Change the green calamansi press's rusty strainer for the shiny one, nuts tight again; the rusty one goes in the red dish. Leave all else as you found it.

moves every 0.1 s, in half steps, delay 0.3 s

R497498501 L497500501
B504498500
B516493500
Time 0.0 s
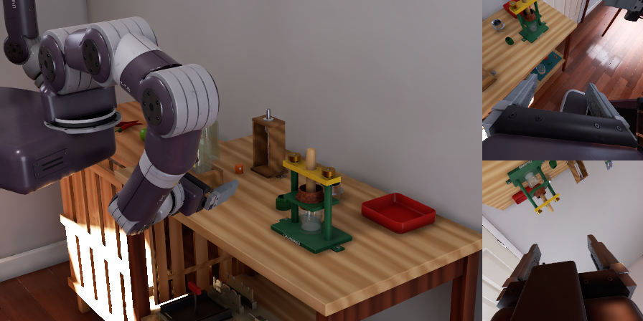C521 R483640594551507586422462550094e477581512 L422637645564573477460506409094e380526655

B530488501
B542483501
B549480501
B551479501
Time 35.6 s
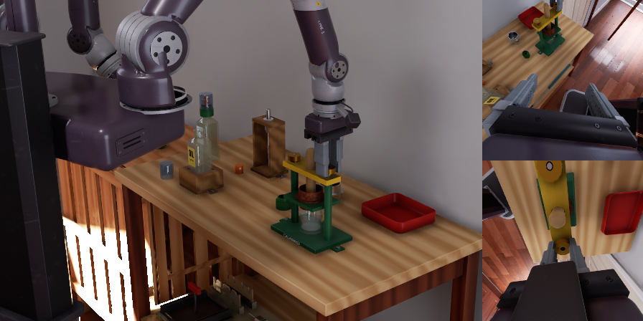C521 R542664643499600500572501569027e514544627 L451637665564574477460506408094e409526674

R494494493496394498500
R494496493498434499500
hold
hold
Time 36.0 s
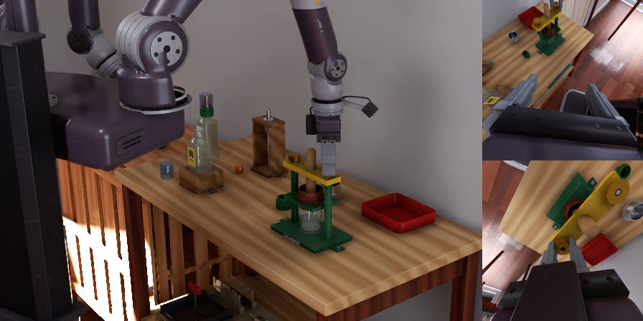C521 R542664643500600500497500600027e514543627 L451637665564574477460506408094e409526674

hold
R494488493
R494478493
R494464493
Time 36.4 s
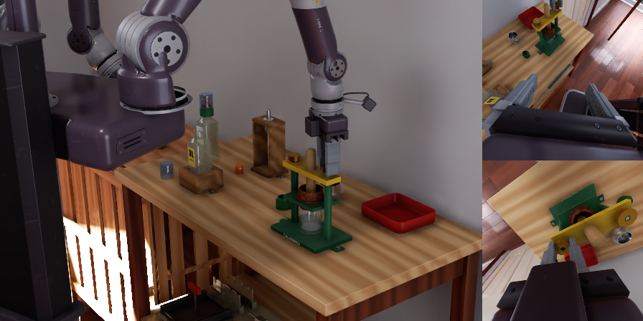C521 R542663643501600501468499595027e514543627 L451637665564574477460506408094e409526674

R496458489499508502500
R502476477499542502500
R508500459499578502500
R510514450502596501500
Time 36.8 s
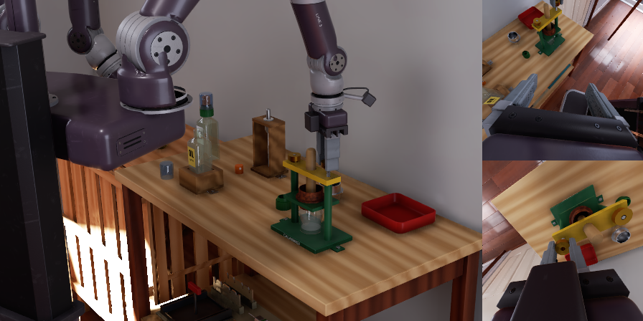C521 R542659643500600500468500595027e512540626 L451637665564574477460506408094e409526674

R510520445502602501500
R510520445502602501500
R507520451500600500500
R507526457500600500500
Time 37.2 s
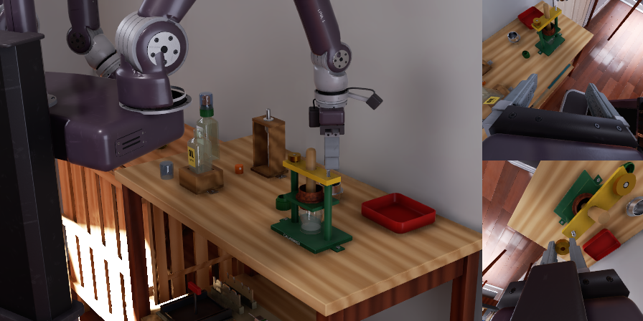C521 R543658635500600500517500599027e514538621 L451637665564574477460506408094e409526674

R507530461500598500500
R504536467502600501500
R502542472502602501500
R503546479502602501500
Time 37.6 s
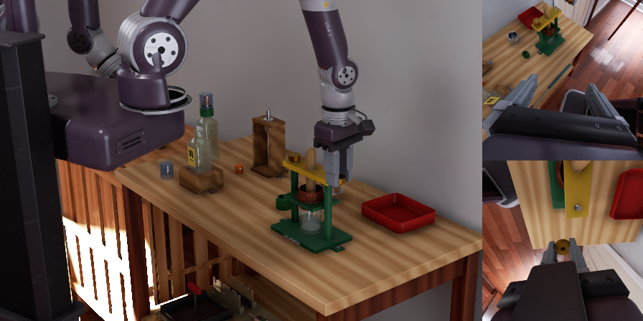C521 R545663625500600500580500560027e518542616 L451637664564574477460506408094e409526674

R500550485502600501500
R500556491503598499500
R497562497503600499500
R498564499502602501500
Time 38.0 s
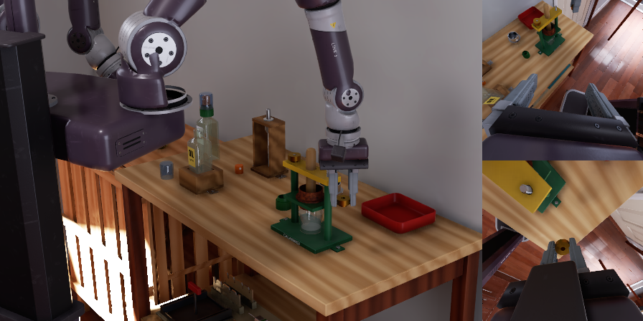C521 R546673619499600500599501488027e523550613 L451637665564574477460506408094e409526674

R498566499502598501500
R498574499501576498500
R497580501501550498500
R497564501501524498500
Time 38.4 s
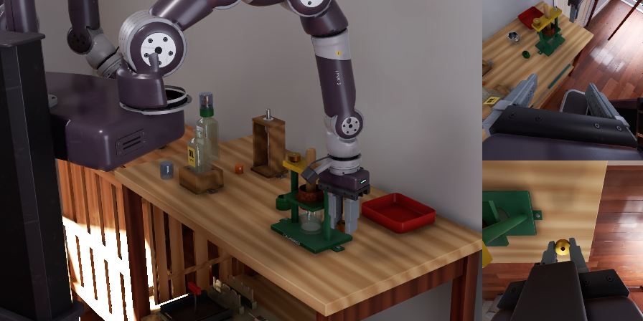C521 R546687618499600500564501423027e527562613 L451637665564574477460506408094e409526674

R496542498501508498500
R496522498
R497510501500500500515
R497506501
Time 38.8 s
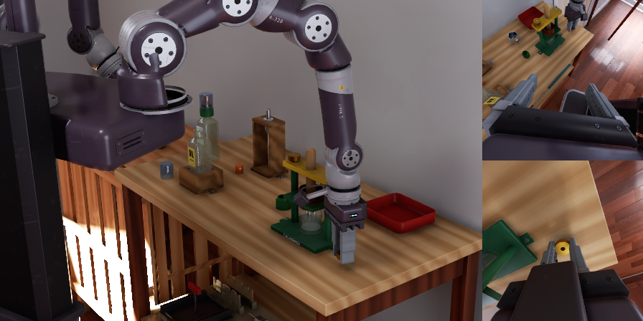C521 R546702618499600500529500404027e529578614 L451637665564574477460506408094e409526674

hold
hold
hold
hold
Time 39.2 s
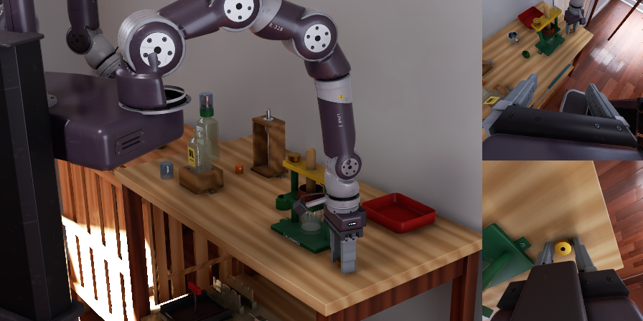C521 R546707618500600500527500404042e529581614 L450637664564573477460506408094e409526674

R500488500
R498472499501504498500
R498440499501526498500
R496412498502550501500
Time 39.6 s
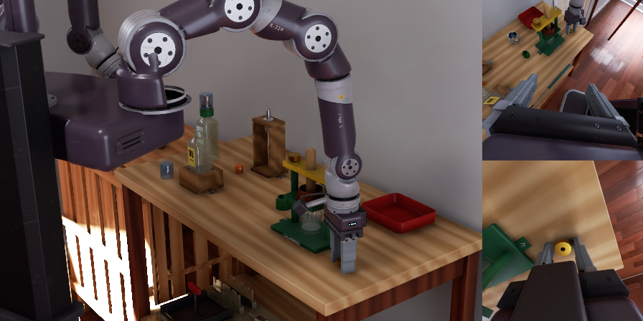C521 R546706618499600500527500404042e529581614 L451637664564574477460506408094e409526674

R496394500502566501500
R496390500502574501500
R496390498502576501500
R497388501501576503500
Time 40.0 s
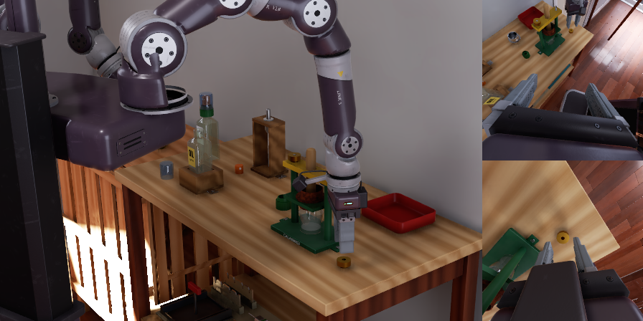C521 R546692618500600500502500400042e528569614 L451637665564574477460506408094e409526674

R495390506503578503500
R490392513504580502500
R481400531502582501500
R471412553501580503500
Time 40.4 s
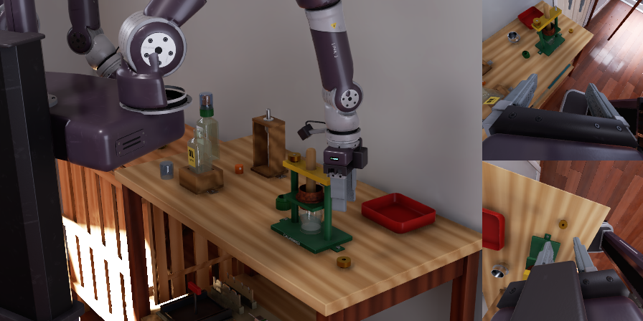C521 R546669618500600500448500414042e523548612 L451637665564574477460506408094e409526674

R461436575503572503500
R454458589503564503500
R451478596503554503500
R449492600503546503500
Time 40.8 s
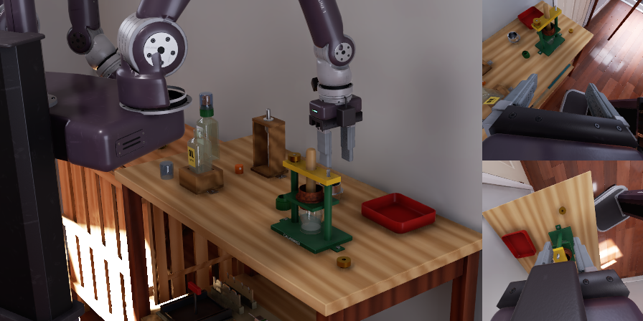C521 R542649626501600500409501458042e512531614 L451637664564574477460506408094e409526674

R449502600504546502500
R449508600504550502500
R452524590503558503500
R459538578503562503500
